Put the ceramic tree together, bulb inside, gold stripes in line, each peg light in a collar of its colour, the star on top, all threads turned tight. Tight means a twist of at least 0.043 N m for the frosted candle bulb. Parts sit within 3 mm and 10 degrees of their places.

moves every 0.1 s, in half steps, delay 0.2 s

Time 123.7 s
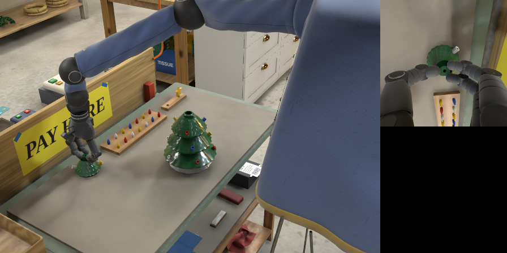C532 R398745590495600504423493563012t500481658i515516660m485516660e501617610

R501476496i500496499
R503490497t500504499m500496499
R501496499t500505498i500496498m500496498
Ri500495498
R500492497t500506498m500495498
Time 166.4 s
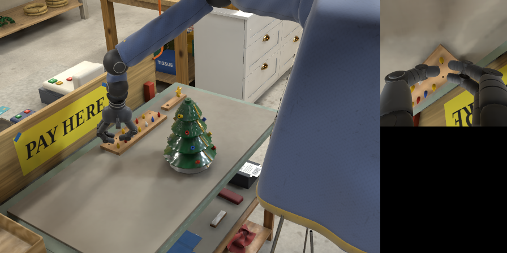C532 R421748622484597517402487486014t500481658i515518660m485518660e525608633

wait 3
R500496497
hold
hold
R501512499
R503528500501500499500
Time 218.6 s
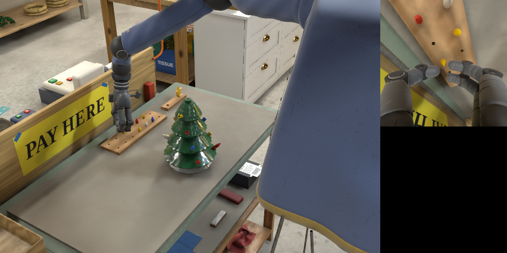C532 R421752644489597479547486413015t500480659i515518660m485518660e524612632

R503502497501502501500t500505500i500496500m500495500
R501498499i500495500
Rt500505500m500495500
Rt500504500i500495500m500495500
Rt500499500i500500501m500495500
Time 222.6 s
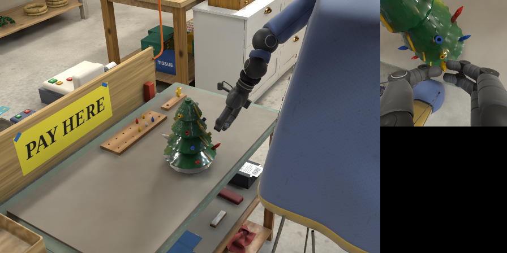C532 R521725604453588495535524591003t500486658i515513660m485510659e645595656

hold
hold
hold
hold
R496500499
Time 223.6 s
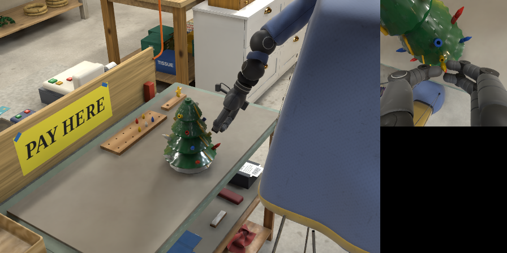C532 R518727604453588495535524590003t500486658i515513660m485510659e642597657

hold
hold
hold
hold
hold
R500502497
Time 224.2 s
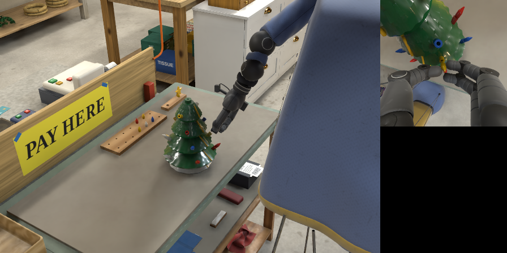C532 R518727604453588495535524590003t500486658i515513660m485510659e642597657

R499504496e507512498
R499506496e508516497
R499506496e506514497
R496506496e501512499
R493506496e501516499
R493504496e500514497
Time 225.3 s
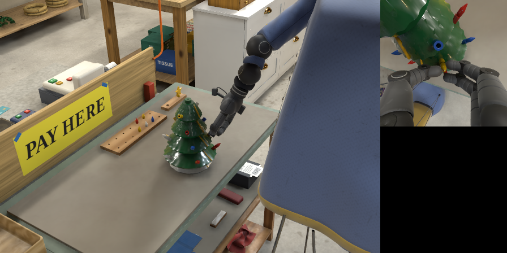C532 R516731603453588495535524590003t500486658i515513660m485510659e640603657

hold
hold
Ri500499499
Rt500499500i500499500
Rt500498500i500502500m500502500
Rt500497500i500503500m500503500
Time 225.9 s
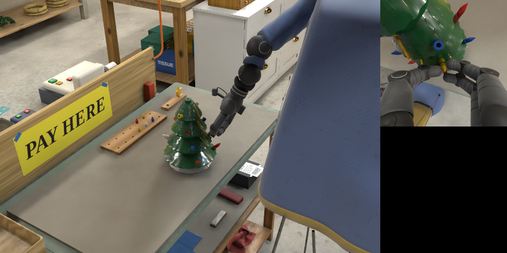C532 R516731603453588495535524590003t500486658i515514660m485510659e641603657

Rt500496500i500505500m500505500
Ri500503500m500506500
hold
hold
R508488497m500502501
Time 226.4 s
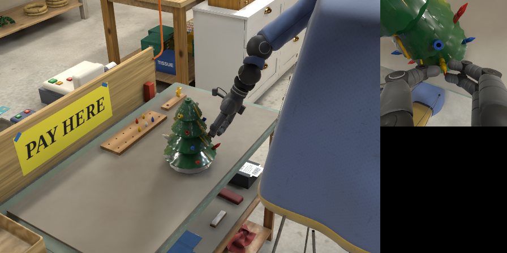C532 R516731603453588495535524590013t500481659i515518661m485516659e641603657

R523474500e549502486
R533462515497506497500e572502480
R536460538490516496500e575494475
R525466560482530493500
R505474578474546489500
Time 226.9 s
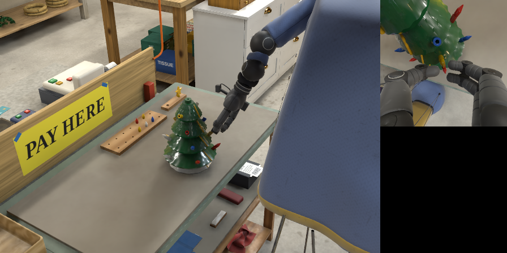C532 R522724607453588495540527588015t500480659i515518661m485518660e653602653

R484480585471556486500
R464490580470558485500
R445498572470558485500
R429506559473560485500e410492527
R416512549474560483500e392492529
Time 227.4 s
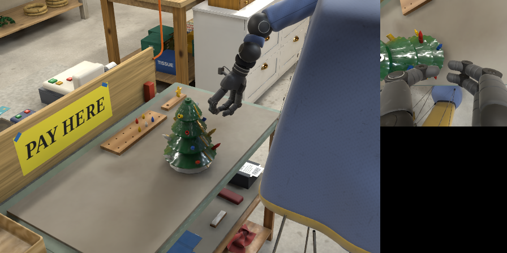C532 R517721629460591491578539549015t500480659i515518661m485518660e650600655

R406516540476560485500e380496526
R403520534477560483500
R400522531477562483500
R400522531477562483500
R404526533480562483500
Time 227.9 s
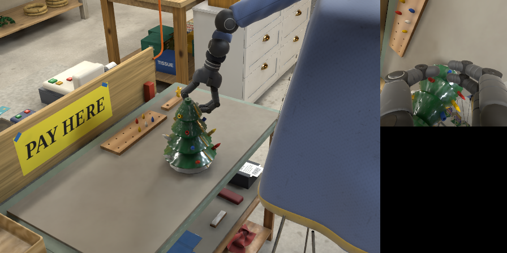C532 R495726639468594489595532496015t500480659i515518661m485518660e618600661

R404522536483562483500
R407522538483562483500e384522491
R407520541483564483500e380524486
R407516544484564482500e381528479
R406518543486562480500e379534469
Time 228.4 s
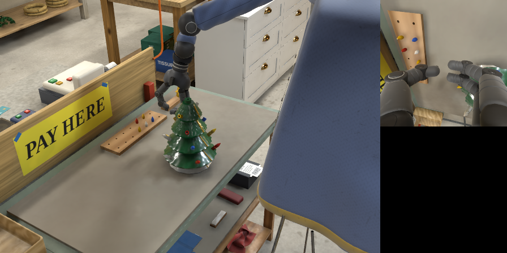C532 R469733649476596485578511439015t500480659i515518661m485518660e586605659

R402518544487562482500e366540463
R402524538490558482500e365542450
R406526531493548485500e368542441
R424528521497532492500e390538447
R455532512500516497500
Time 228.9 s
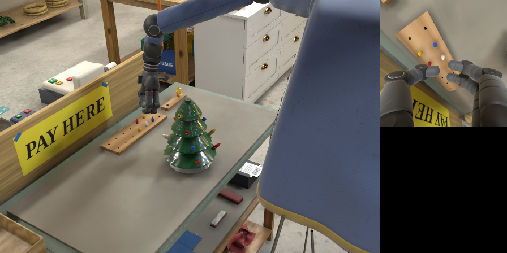C532 R442739661484597482534489407015t500480659i515518661m485518660e552615648

R480528506503506500500
R497528500503502500500
R503522497
hold
R500498497
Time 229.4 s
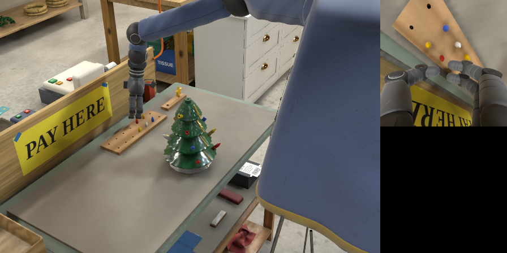C532 R433748664485597483522486404015t500480659i515518661m485518660e542621643

hold
hold
hold
hold
hold
R504512499
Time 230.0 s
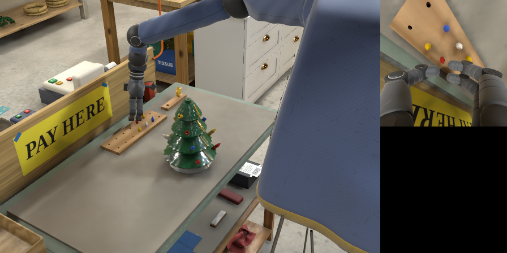C532 R433748664485597483522487403015t500480659i515518661m485518660e542621643

R504524499
R503528497500500503500
R501520499
R503510497
R500502497t500505500i500495500m500496500
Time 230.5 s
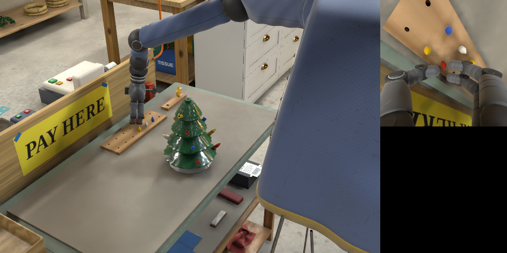C532 R434754664484597483523487404015t500480659i515518661m485518660e542624642

Rm500495500
Rt500505500i500494500m500495500
Rt500504500i500494500m500495500
Rt500501500i500498500m500495500
Rt500498500i500499499m500495500
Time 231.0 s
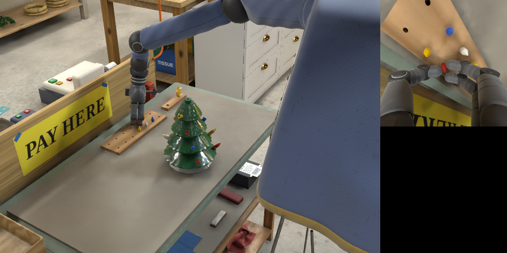C532 R434755664484597483523487403005t500486659i515514661m485512660e542625641

Rt500500499i500498499m500500499
Rt500501499m500501499
R503494497
R503474497
R501452496
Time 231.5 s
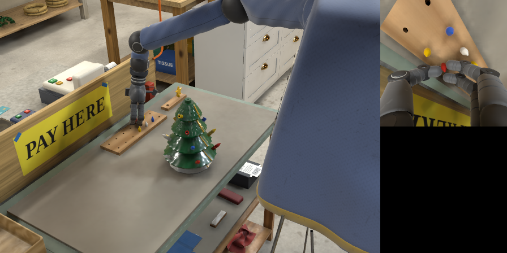C532 R434755664484597483523487403004t500485658i515514660m485510659e542625641

R503438491501498499500
R507436476504496499500
R513442446510490498500
R523446419514484497500
R529450398518480495500e517456514
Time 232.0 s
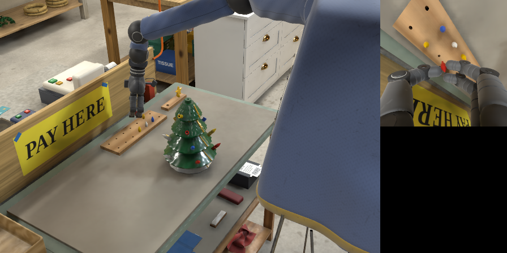C532 R435741659485598486526491404004t500485658i515513660m485510659e549616646

R535448389520480494500
R536448385521478493500
R536450388521478490500
R536448388521478487500
R535448386521476487500e449460478
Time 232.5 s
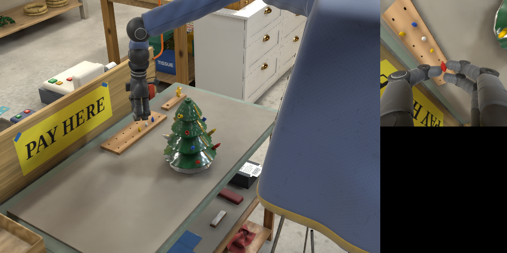C532 R445727628491599505545509411004t500485658i515513660m485510659e552604649

R535450386521476487500e437458473
R536450388522476485500
R541452392521478484500
R545460396521478484500e419452449
R554462402520480483500e404408429
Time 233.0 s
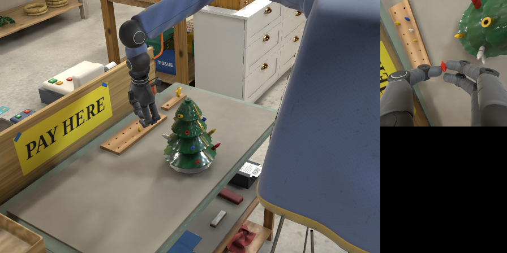C532 R455715602498597523563519425004t500485658i515513660m485510659e537593642

R565466404519480480500e395384410
R576466410519480480500e404396407
R592476417519480480500e421442421
R595482431515484481500e431448419
R592492448512486484500e433428408
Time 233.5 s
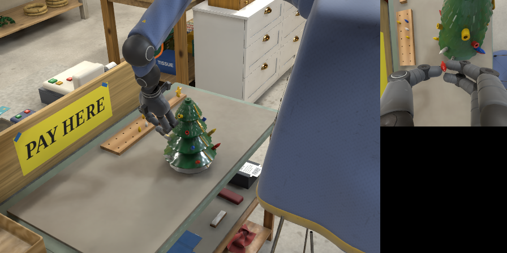C532 R474707579505591540579521442004t500485658i515513660m485510659e513569621

R573502473508492489500e449430417
R547512495504498493500e472454448
R523520511500500494500e491484480
R510520518e504506507
R503514514e507510513
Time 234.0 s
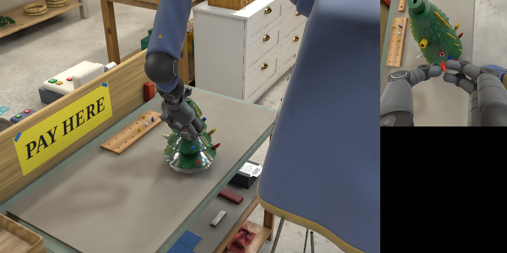C532 R490709574508588547585519450004t500485658i515513660m485510659e502556604

hold
hold
hold
hold
hold
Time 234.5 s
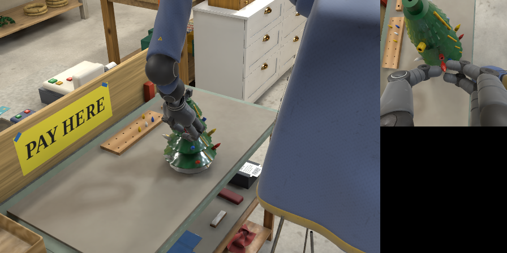C532 R490711576509588547585518450004t500485658i515513660m485510659e503556605

hold
hold
R503502503
R503506508
R504508510503500500500
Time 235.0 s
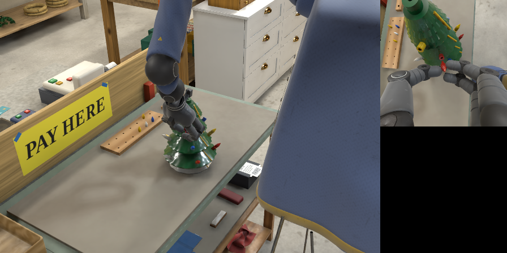C532 R490711576509588546585518450004t500485658i515513660m485510659e503557605

R503508508
hold
hold
hold
hold
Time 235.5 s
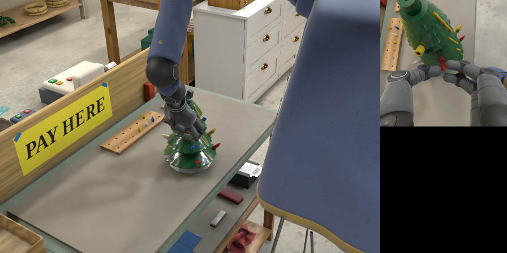C532 R491713578509588547585518450004t500485658i515513660m485510659e503558606

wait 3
R499500499
R500504500
R500506500
R501506499
R501506501
R503506503
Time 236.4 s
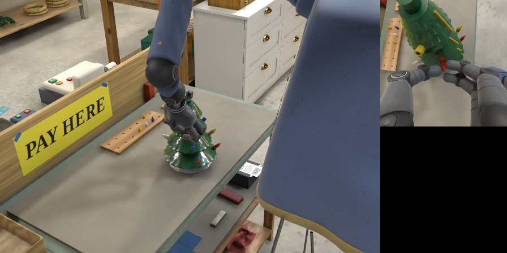C532 R490715579509588547585518450004t500485658i515513660m485510659e503560606

R501504504
R501504504
hold
hold
hold
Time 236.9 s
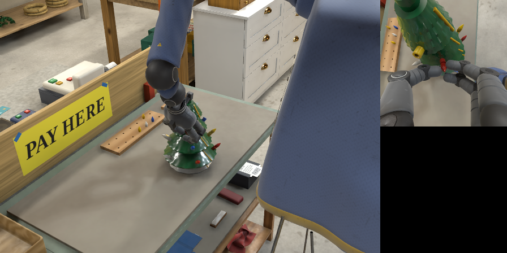C532 R491717581509588547585518450004t500485658i515513660m485510659e503561607

hold
Rt500501500i500499500
Rt500498500i500502500m500502500
Rt500497500i500503500m500503500
Rt500495500i500505500m500505500
